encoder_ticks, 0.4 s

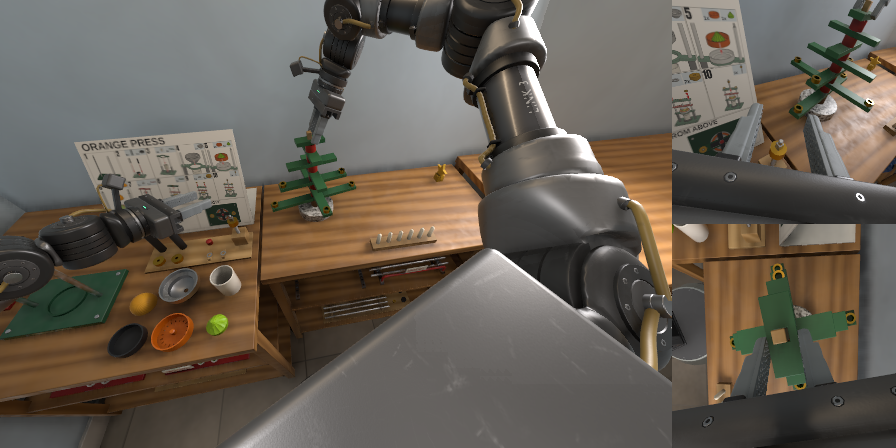R joints 118 36 -116 70 -70 41 -129, 632 -302 282, 8 40 -91, 98 -19 0, 29. L joints 72 37 -77 101 -23 -4 -104, 628 25 214, 42 -85 -31, -90 -44 0, 43. Torso joints 659. Camera 115 -41 591, 54 -35 -76, -54 -84 0
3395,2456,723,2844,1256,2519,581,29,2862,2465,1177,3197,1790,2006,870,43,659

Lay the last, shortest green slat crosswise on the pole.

3396,2457,721,2844,1255,2519,578,43,2862,2464,1176,3197,1790,2006,870,43,659
